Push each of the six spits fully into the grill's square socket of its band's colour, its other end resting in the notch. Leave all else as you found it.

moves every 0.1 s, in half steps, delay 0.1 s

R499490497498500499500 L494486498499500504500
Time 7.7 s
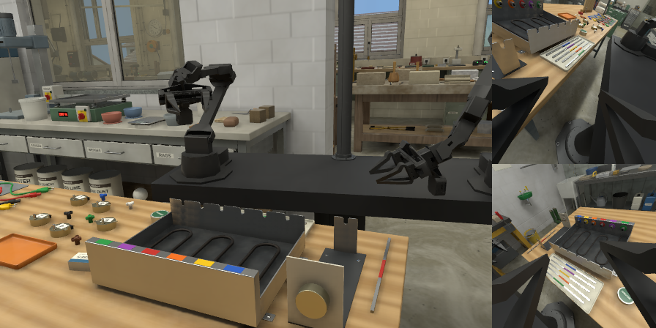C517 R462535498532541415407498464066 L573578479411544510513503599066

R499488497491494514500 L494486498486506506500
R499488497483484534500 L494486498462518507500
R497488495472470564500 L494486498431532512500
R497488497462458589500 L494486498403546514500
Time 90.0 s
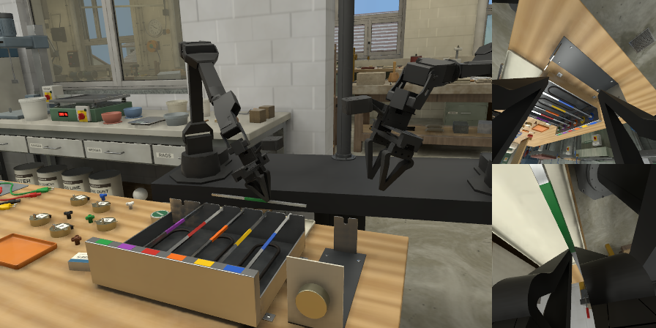C517 R508590484543589484540497592006 L555562422469595497496496400065

R498386485
R500420485
R502446486492500500500
hold
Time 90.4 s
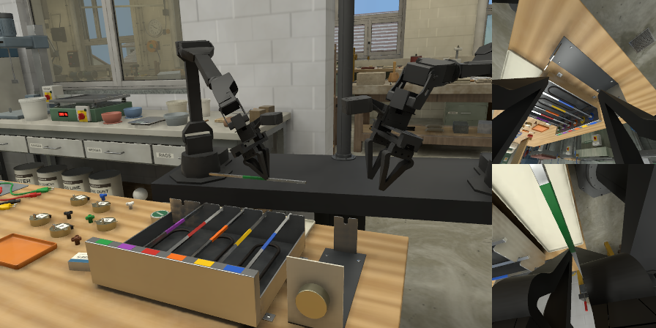C517 R507578484541590484540499592006 L555562422469595497496496400065

hold
R492466479490510499500
R480464469489520503500
R461460458487532507500
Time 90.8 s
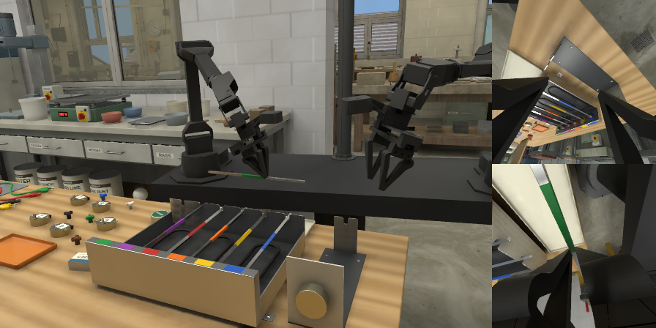C517 R506576483539590483542499591006 L555562422469595497496496400065

R445458449486540512500
R433456446485544514500
R429456446485546516500
R424464447486546519500
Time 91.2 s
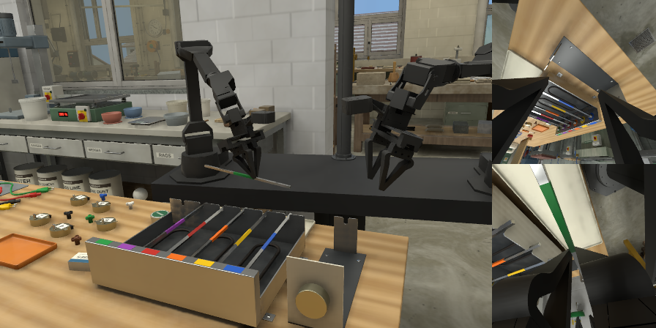C517 R498575479527593474560505580006 L555562422469595497496496400065

R424472447488548519500
R422476447488546519500
R422476447488546519500
R422478448488546519500
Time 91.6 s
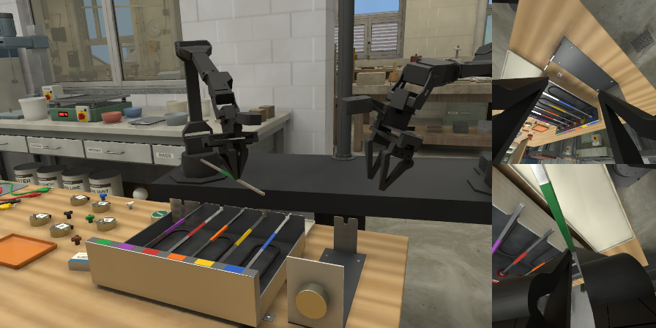C517 R487574473511594467576513563006 L555562422469595497496496400065

R424476449488548519500
R426476450488548519500
R424474447489548522500
R424476449489546522500
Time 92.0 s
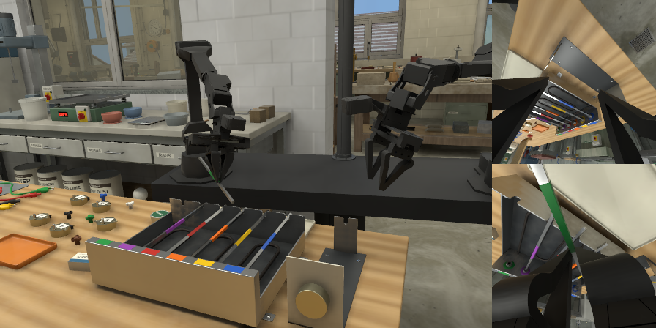C517 R474573467489593464589525537006 L555562422469595497496496400065

R421478450489546522500
R421482452490546520500
R420488454488548519500
R420492454488548519500
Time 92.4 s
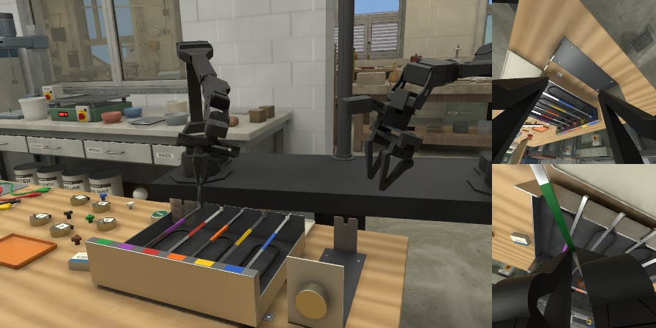C517 R462573461469589467592536513006 L555562422469595497496496400065

R422498455489548522500
R422502455489548522500
R423504453489548522500
R424514449490546520500
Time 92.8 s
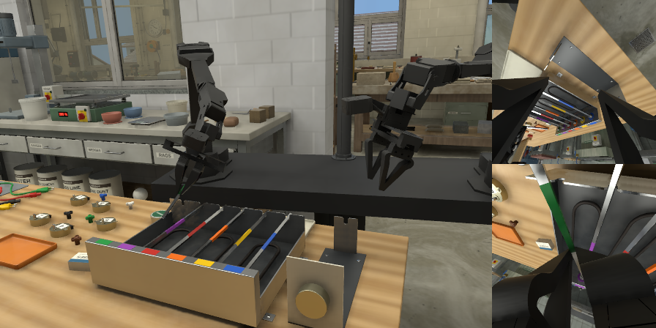C517 R450575456452584475587547487006 L555562422469595497496496400065

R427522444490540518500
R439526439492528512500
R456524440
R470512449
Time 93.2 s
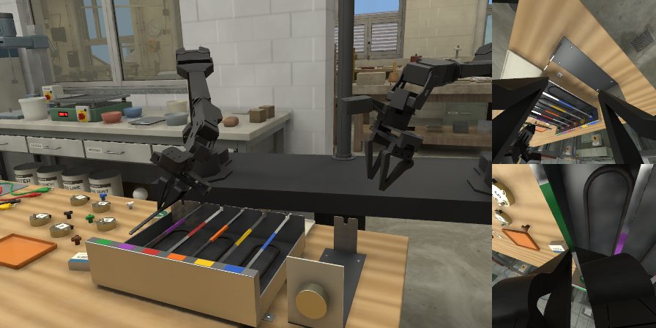C517 R440582449440579484579554469006 L555562422469595497496496400065

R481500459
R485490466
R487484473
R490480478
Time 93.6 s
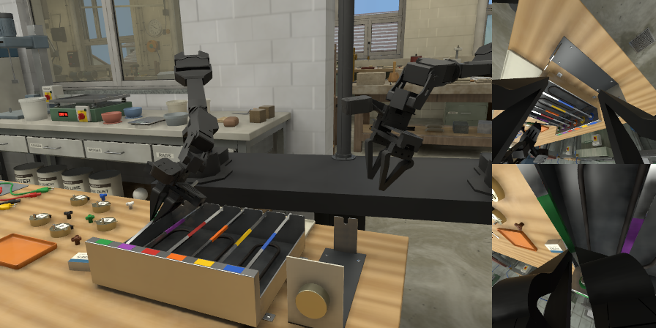C517 R438585445440578485578554468006 L555562422469595497496496400065

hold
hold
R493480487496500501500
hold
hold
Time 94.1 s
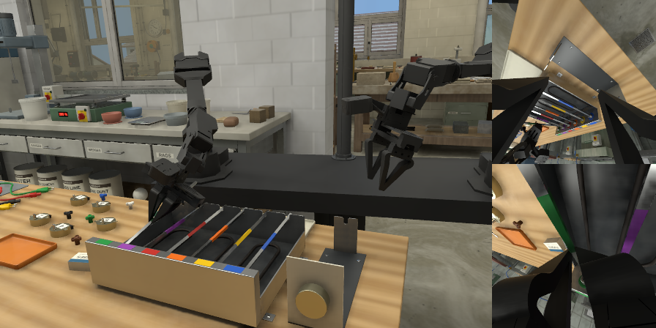C517 R437585444440578485578554468006 L555562421469595497496496400065

R500472494484494503500
R505466497474486509500
R510464503467480513500
R514460502464476514500
R510470495
